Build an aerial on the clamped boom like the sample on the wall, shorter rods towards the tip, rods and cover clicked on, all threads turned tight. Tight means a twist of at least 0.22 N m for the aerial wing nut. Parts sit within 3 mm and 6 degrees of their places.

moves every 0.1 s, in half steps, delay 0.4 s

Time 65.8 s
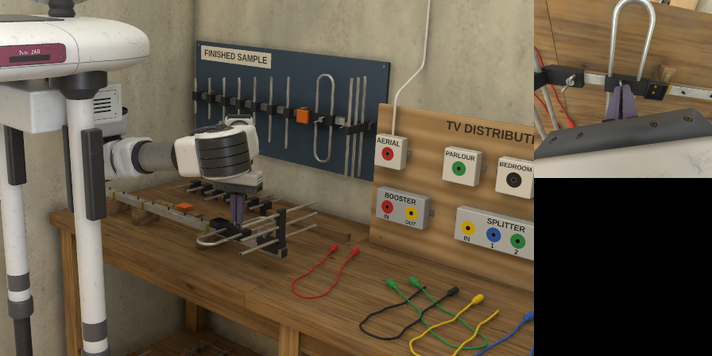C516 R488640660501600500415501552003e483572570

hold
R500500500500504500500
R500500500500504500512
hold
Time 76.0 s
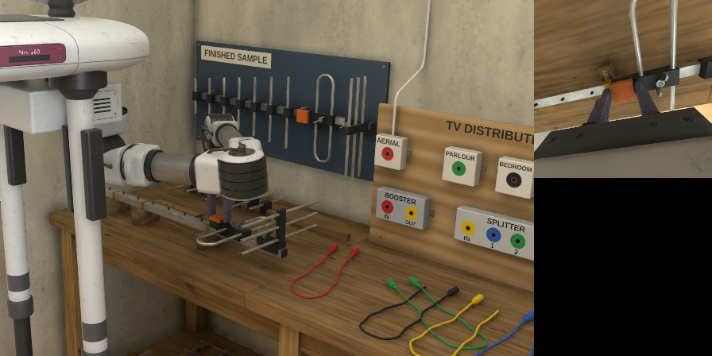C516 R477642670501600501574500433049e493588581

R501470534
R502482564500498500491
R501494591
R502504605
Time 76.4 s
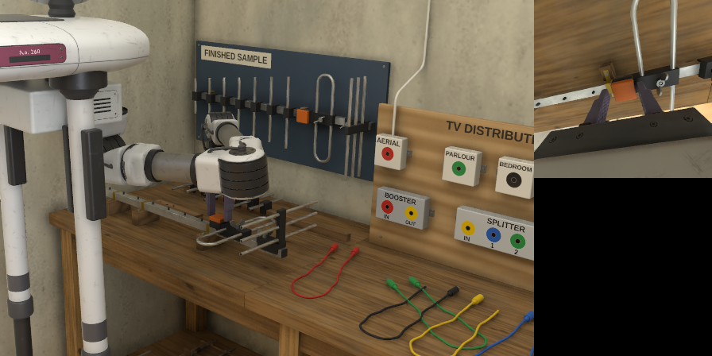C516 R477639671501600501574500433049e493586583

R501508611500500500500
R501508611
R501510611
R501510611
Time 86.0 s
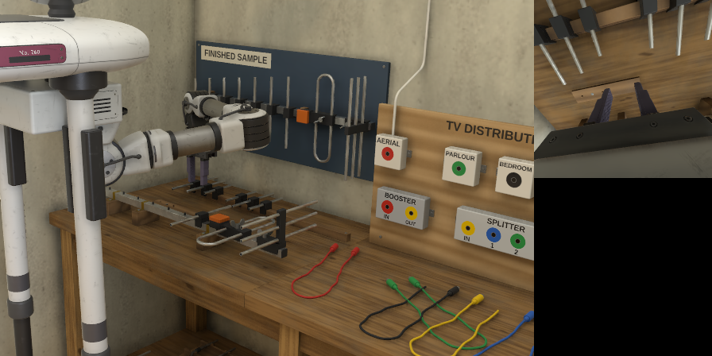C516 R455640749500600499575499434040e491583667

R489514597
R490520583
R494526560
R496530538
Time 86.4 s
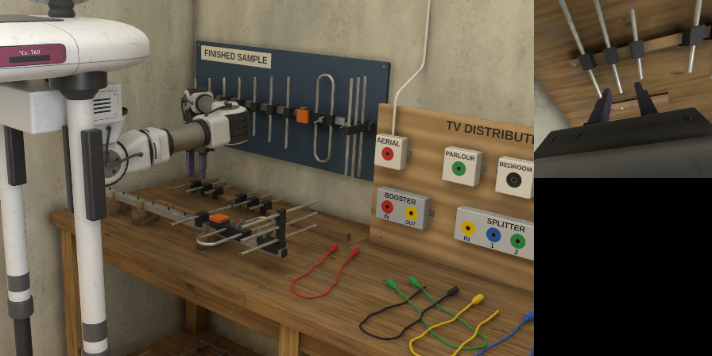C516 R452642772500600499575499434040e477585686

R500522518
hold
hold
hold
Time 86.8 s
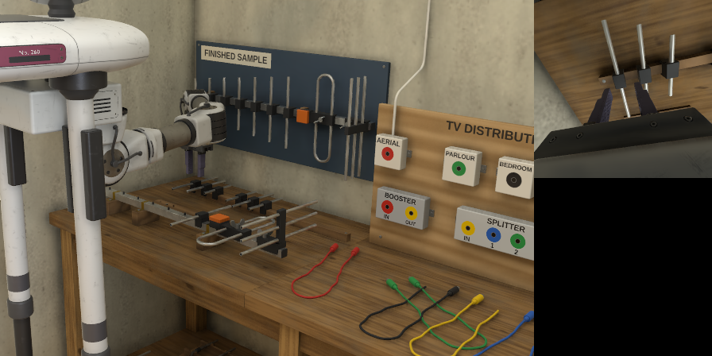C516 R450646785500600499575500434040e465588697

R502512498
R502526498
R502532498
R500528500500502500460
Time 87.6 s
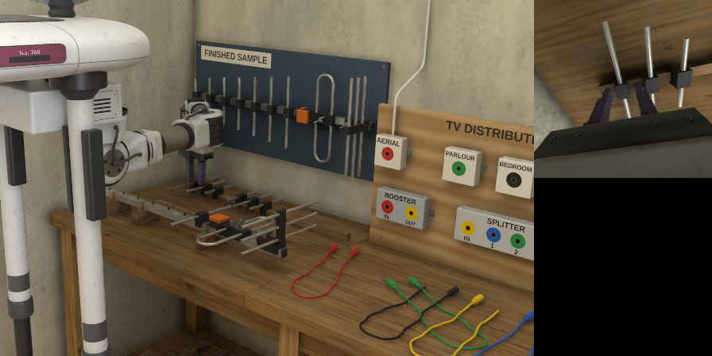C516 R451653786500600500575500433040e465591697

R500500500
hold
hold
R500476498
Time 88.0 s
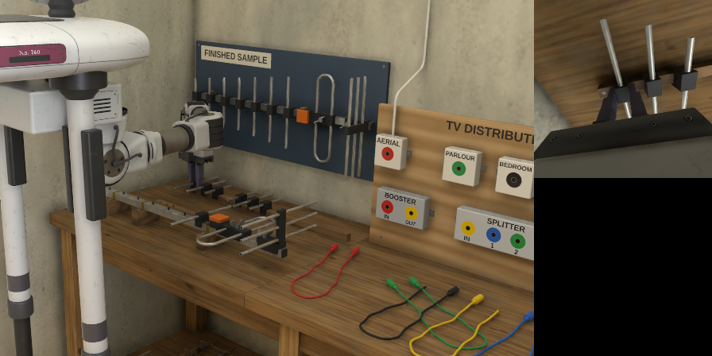C516 R451654786500600500574500433021e464592697

R501452492
R501442468
R502448438
R505460410
R504476392
R503486384e574496415
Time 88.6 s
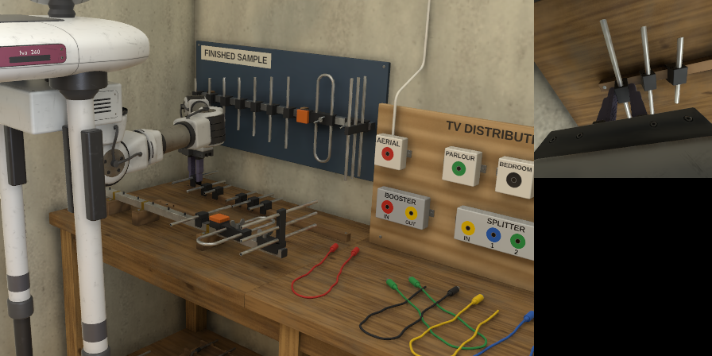C516 R451647783500600500574500433021e468588695

R501488382e567498412
R503490382e559494409
R503490384
R501490384
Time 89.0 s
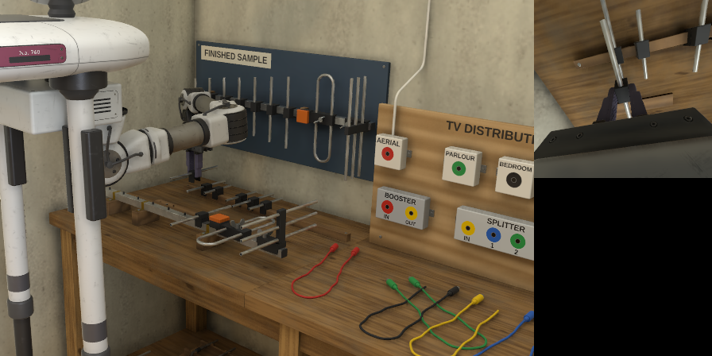C516 R452640762501600501574500433021e484584678

R501488384
R503488382
R503490382
R503490384
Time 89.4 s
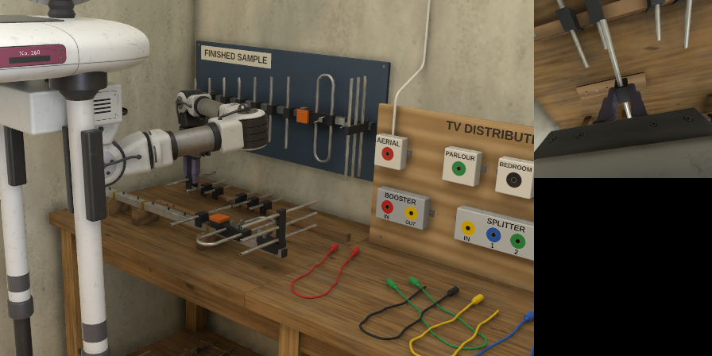C516 R452638738501600501574500433021e495582659

R503490386
R502496392
R501502404
R501514432
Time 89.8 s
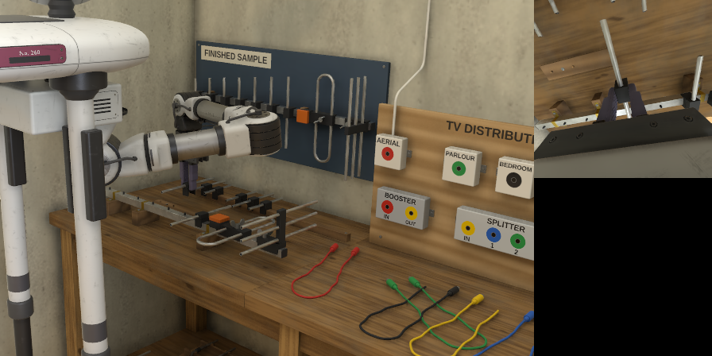C516 R453636713501600501574500433021e501580638

R500524458
R500518480
R501506494
hold
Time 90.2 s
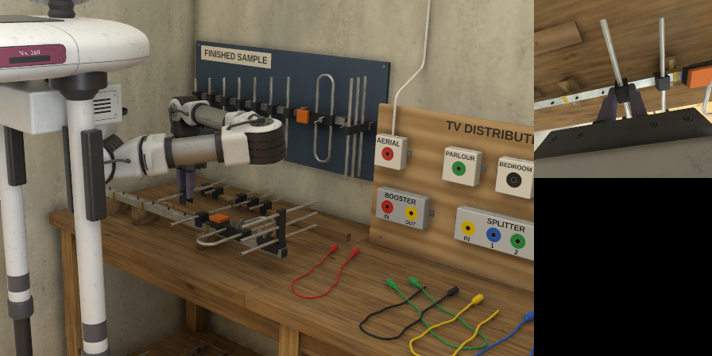C516 R453636694501600500574500433021e502581619

hold
R498512502500500502500
R498522502
R498526502
R500522502
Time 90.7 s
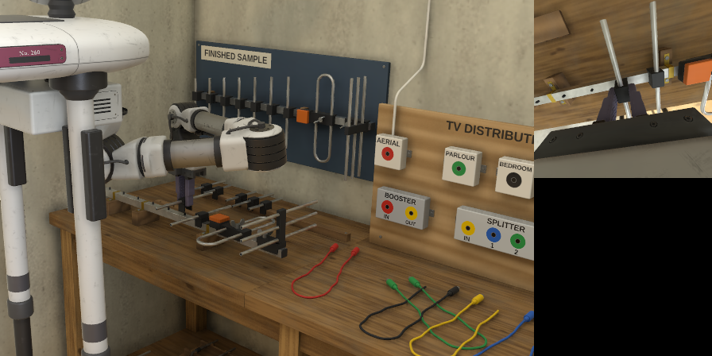C516 R453639691501600500574499433021e502582616

R500522500
R500520500502500500500
R500522500
R500526500
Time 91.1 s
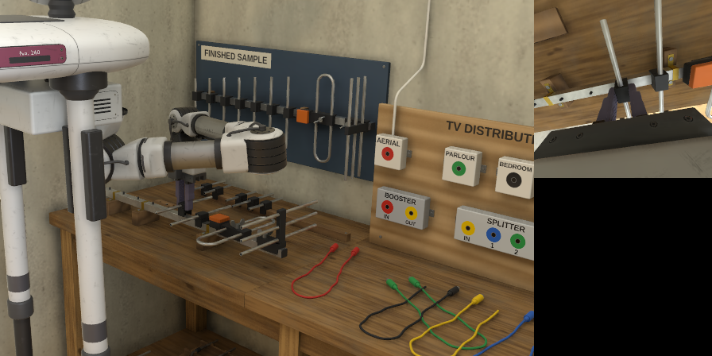C516 R453643691500600500574500433021e502585617

R500528500
hold
hold
hold
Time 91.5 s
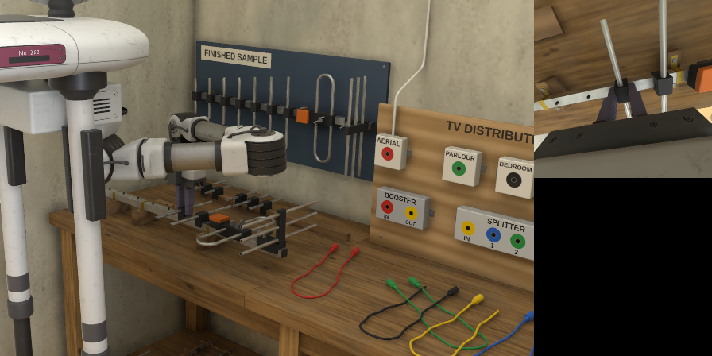C516 R453645691500600501574500433021e503586616

R500514500
R500508500
R500502500
R500500500
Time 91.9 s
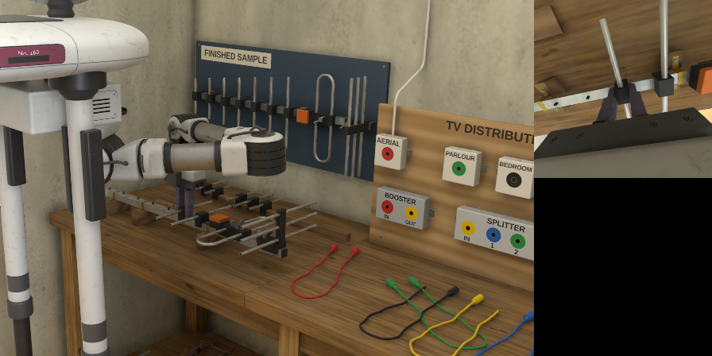C516 R453646691500600501574500433021e503586616

R500498500
hold
R500498500498500502500
hold
hold
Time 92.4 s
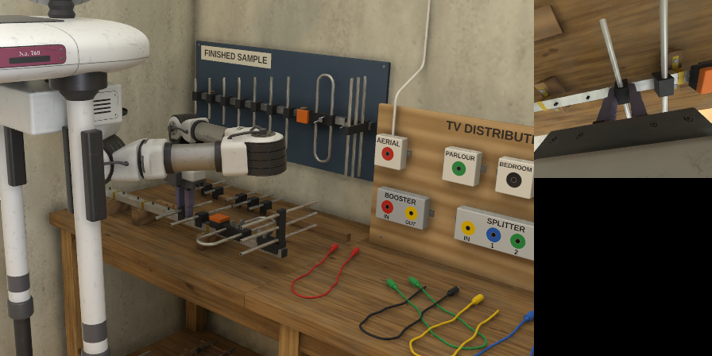C516 R453646691500600500574500433021e502586616

R500500500500500502512
R500502500
hold
R500500500
R500482500
R500460502
R505456509
R516464520500500500507
R534480541
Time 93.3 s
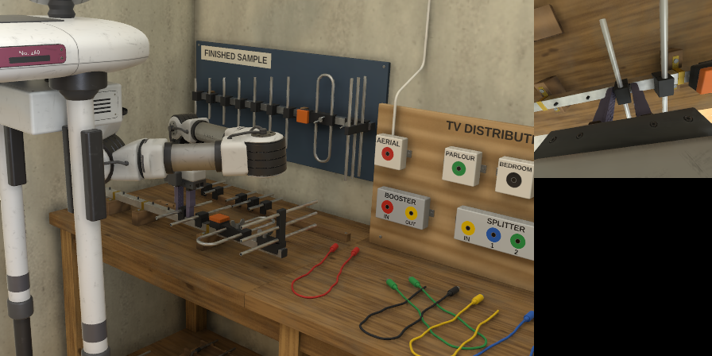C516 R453646691500600500574500433033e502585616

R552492563
R563502578
R564508583
R566512585500498498500
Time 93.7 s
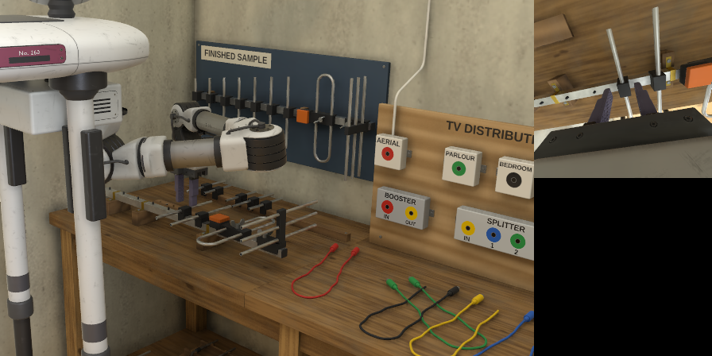C516 R455637694499600500574501433040e502582618

R568512585
R568512585500500498500
R566512585e492514566
R566514585e490516565
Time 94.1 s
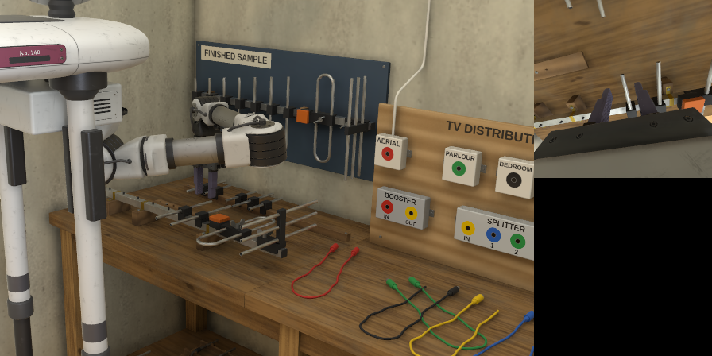C516 R468638711499600500575501433040e502583629

R566514583e486512567
R561516576e484508561
R552520565e485516555
R538528546e488518539
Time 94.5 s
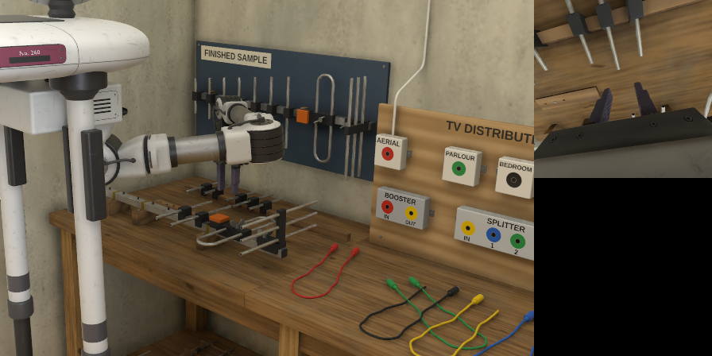C516 R483640728499600499575500434040e501585642

R521534528
R511522513
hold
hold
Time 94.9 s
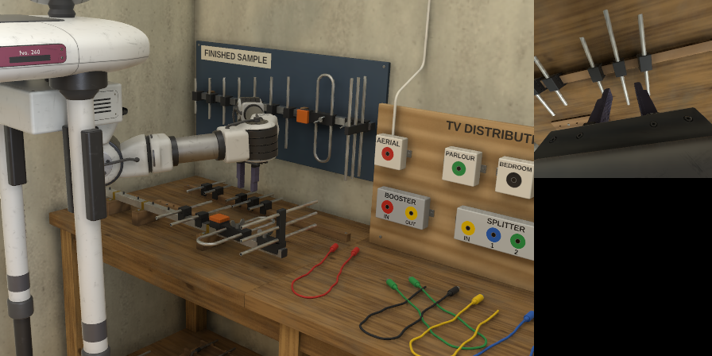C516 R495643743499600500575500434040e497588654

hold
R502516500
R502530498
R502534498
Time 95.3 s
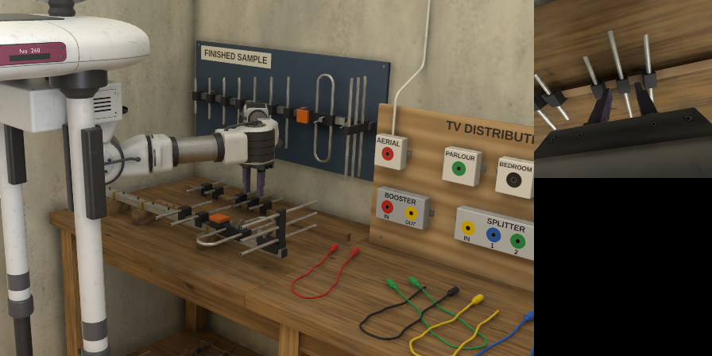C516 R497647746500600500575500434040e497589656

R502530500500500498460
R500520500
R498510500
hold
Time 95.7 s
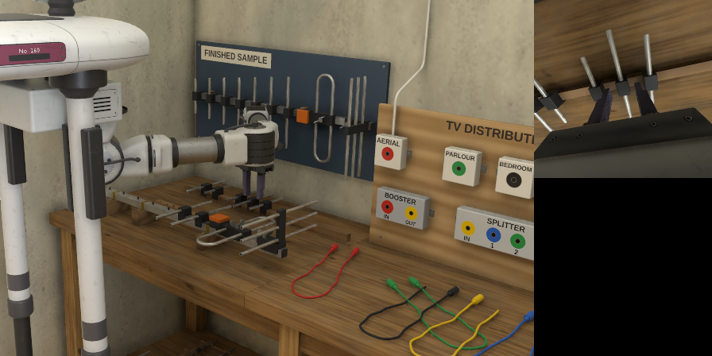C516 R497651745500600500575500434040e497592655

hold
hold
hold
hold
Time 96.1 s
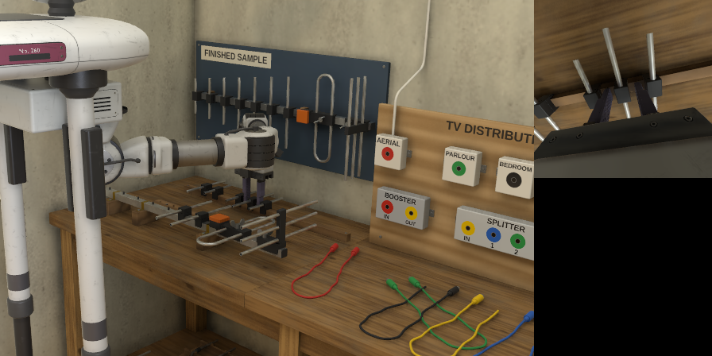C516 R497655745501600500575499434028e497593655

R498480500
R494460495
R474454477
R450460459
R429466443
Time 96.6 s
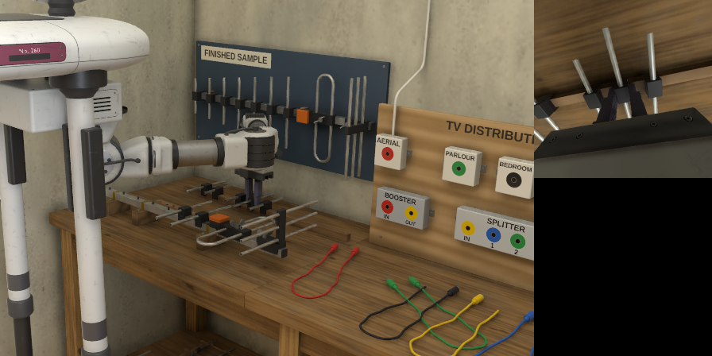C516 R497655745501600500575499434021e497592655

R416472434
R410478429
R408480429
R409480427
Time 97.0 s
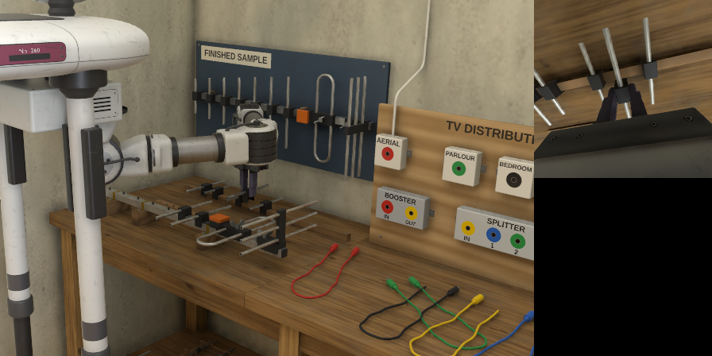C516 R490646740501600500575499434021e499587649

R409478427
R409478427
R408480429
R414486434
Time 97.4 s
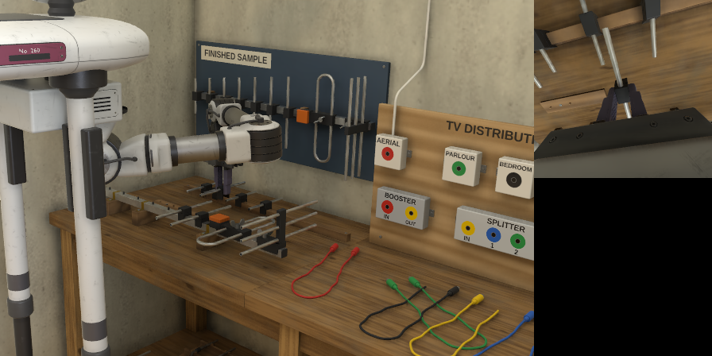C516 R471641725501600500575499434021e501584640

R423494440
R444508456500500504500
R464520472
R483518488
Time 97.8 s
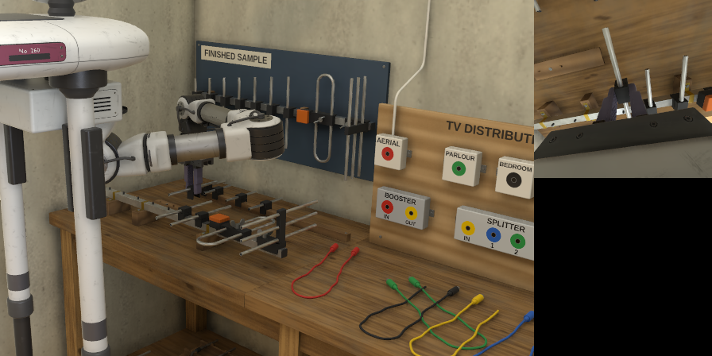C516 R452636710502600500575499434021e501580635

hold
R500500500
hold
R500502500
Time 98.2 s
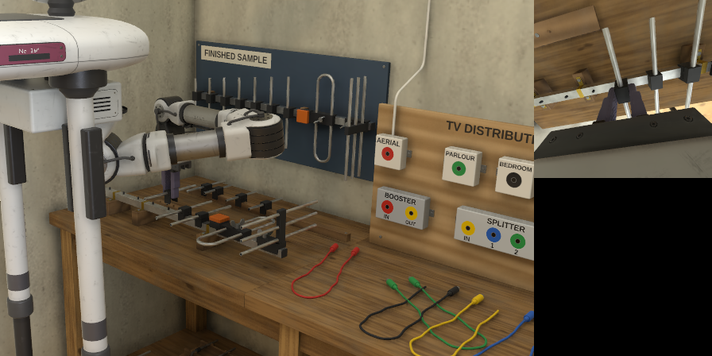C516 R441639702500600500575500434021e502581635

R500510502
R498520502500502500500
R498524500
R500522500
R500522500
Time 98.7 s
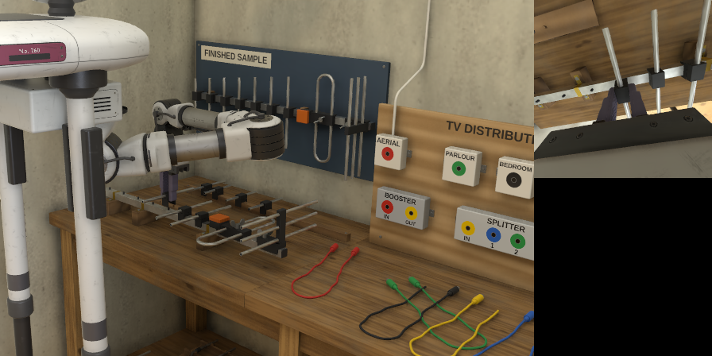C516 R441639702500600500575500434021e502581635

R500522500
R500522500e500516502
R500524500e500516502
Re500516502
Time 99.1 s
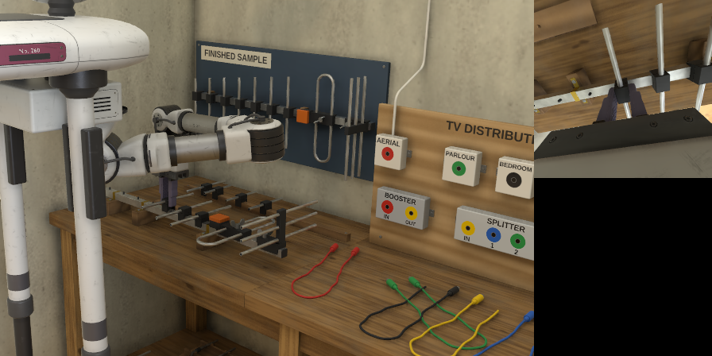C516 R441644702500600500574500433021e502584636

hold
R500524498
hold
R500522498
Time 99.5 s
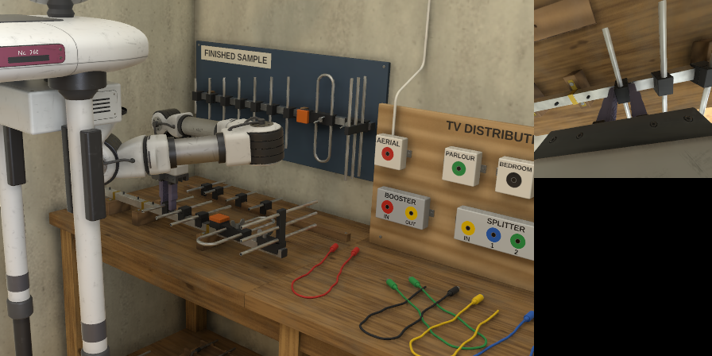C516 R441646702500600501574500433021e502585636

R500514500
R500506500
R500500500498500500500
R500498500
R500496500
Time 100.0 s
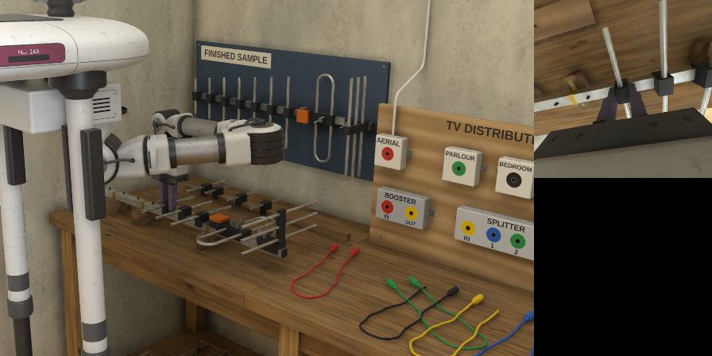C516 R441646702500600501574500433021e502585636

hold
hold
R500498500498500500512
R500500500
hold
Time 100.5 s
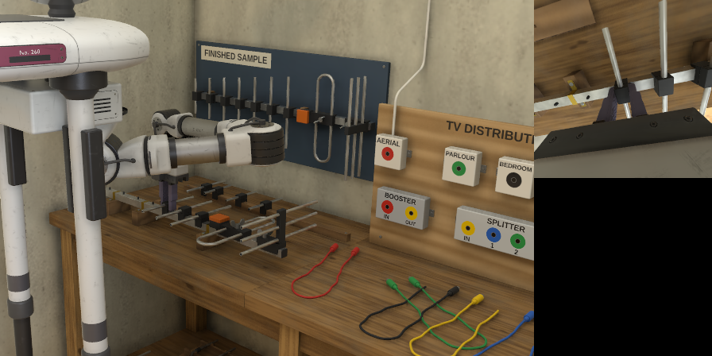C516 R441646702501600500574500433021e502585636

R500496500
R500478498
R502458502
R505454515
R509464535500500500507
R516482566
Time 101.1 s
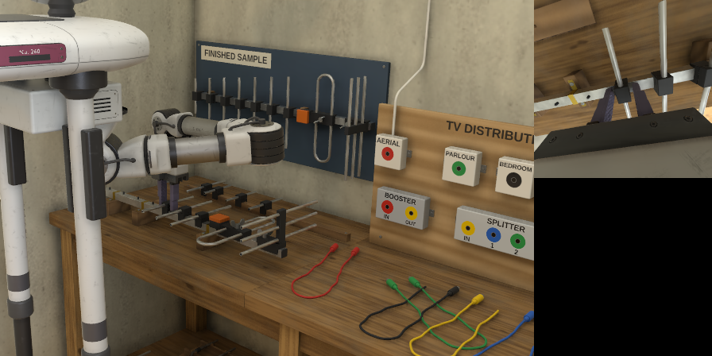C516 R441644702501600500574499433033e502584636

R523496595
R528508609
R527512613
R527512613
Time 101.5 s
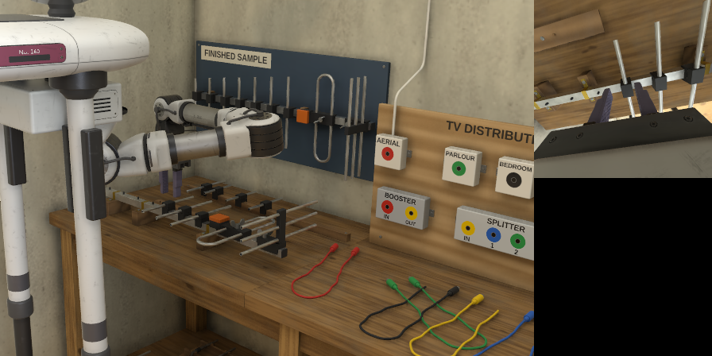C516 R443636709500600500574499433040e500580641

R527512613502498500500
R527514613
R529514615
R529514615
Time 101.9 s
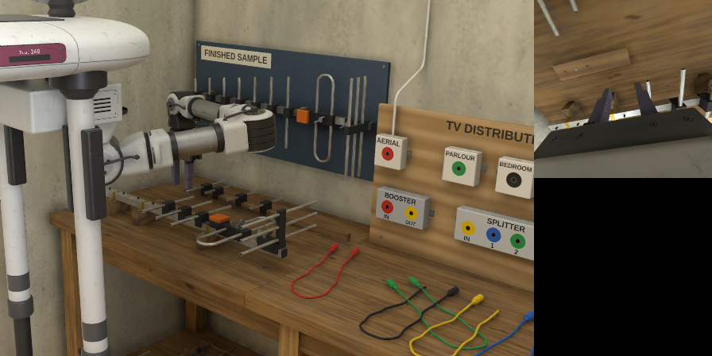C516 R448638733500600499574499433040e496581657

R527514613
R526516605
R523522593
R518530568
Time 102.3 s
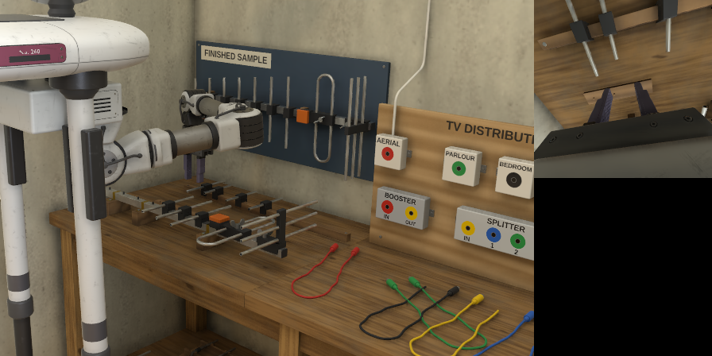C516 R455640757499600499575500434040e487584673

R512534541
R506524519
R501508506500498498500
hold
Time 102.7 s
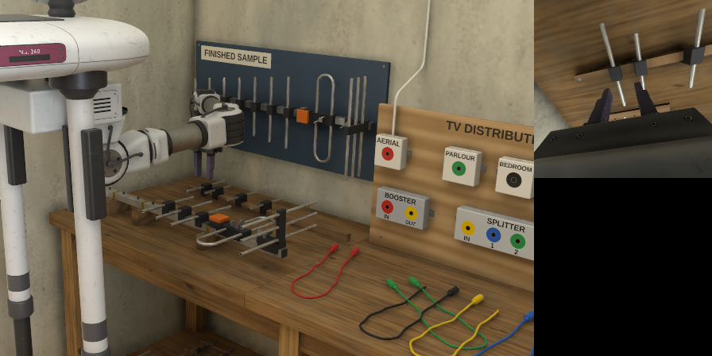C516 R459645776499600499575500434040e476587687

hold
R502514500502502500500
R502526500
R502532500
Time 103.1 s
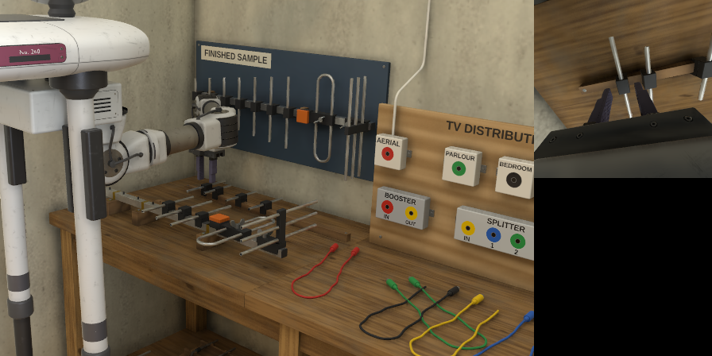C516 R460647778500600499575500434040e474588689

R500530500500502500460
R500520500
R500508500
hold
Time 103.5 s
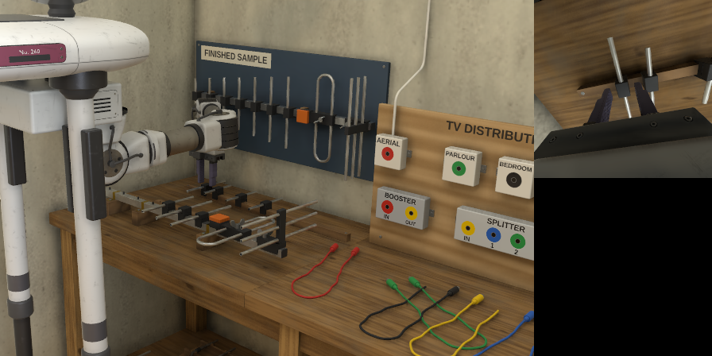C516 R460652778500600500575500434040e474590689

hold
hold
hold
hold
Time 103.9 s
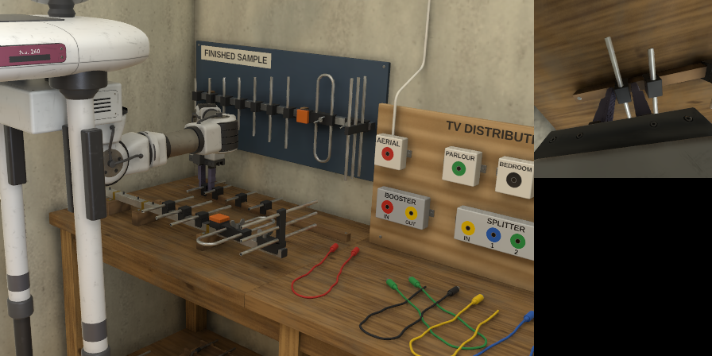C516 R460654778500600500574500433022e474592689

R500484500
R498466496
R490458477
R480462454
R468468431
R460472416
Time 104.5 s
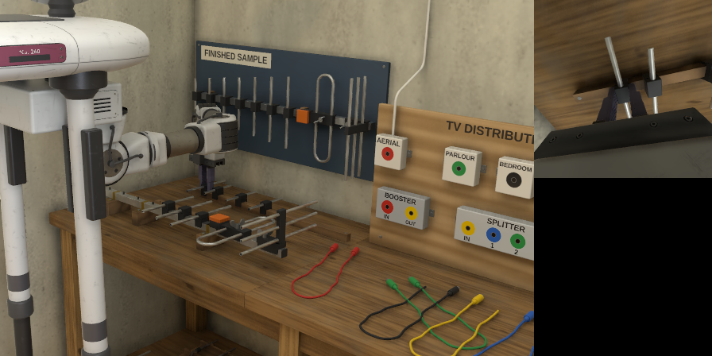C516 R460652778500600500574500433021e474590689

R455478407e544490444
R455480405e540492444
R455482403e535492445
R455482403
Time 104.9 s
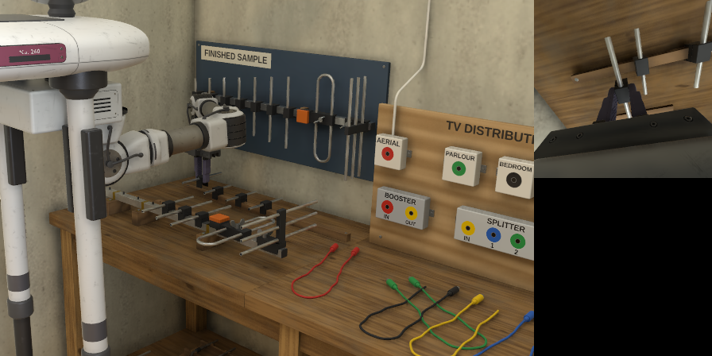C516 R455645767501600501574500433021e483585679

R455482405
R455482405
R455482405
R455484407
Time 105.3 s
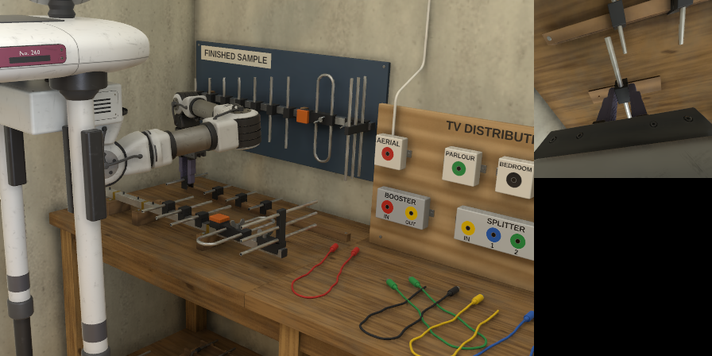C516 R446640747501600501574500433021e491583667

R458490414498498502500
R465498424
R475512447
R483520468
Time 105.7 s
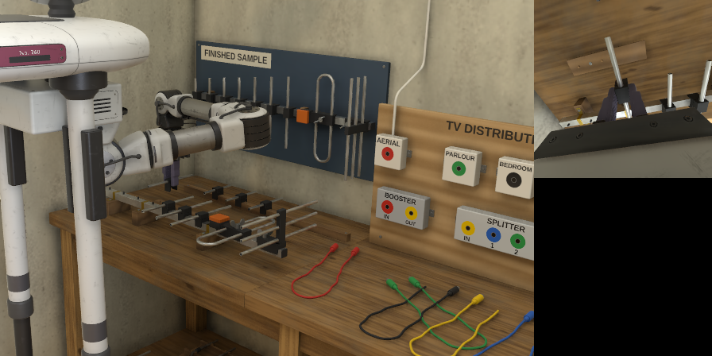C516 R436637727501600501574500433021e495580658

R491516487
R498506496
R500500500
hold
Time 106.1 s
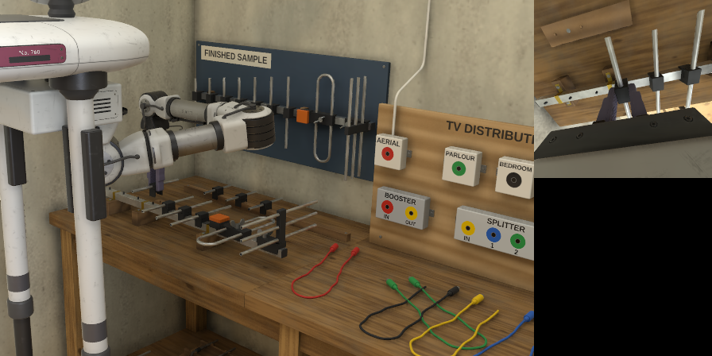C516 R430638714500600500575500434021e497580654

R500502500
R500510502
R500520502500502500500
R500524502
R498522500
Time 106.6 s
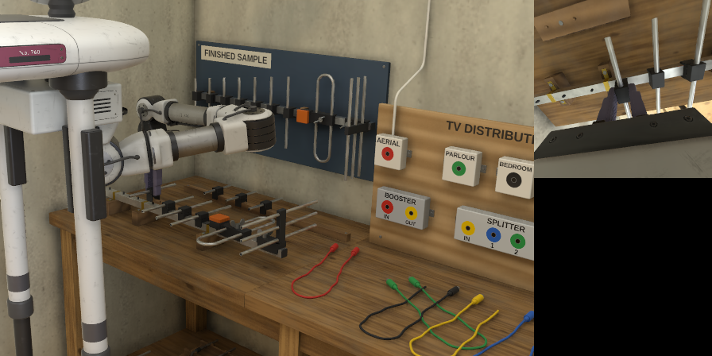C516 R429639713500600500575500434021e497581654

R498520500
R500520500
R500522500
R500526500
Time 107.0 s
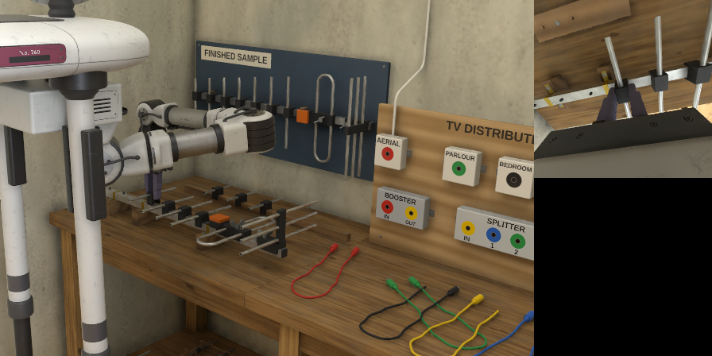C516 R429643713500600500574500433021e497583654

R500528500
hold
hold
hold
